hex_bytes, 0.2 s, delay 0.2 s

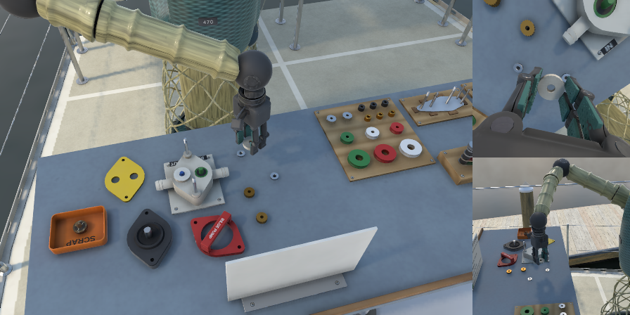R 35 781 676, 1 100 0, -69 1 72, 40. Base. Camera 879, 0 78 62, 100 0 0

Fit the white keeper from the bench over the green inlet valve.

A4E8427C47FF7FEA08B98800800800
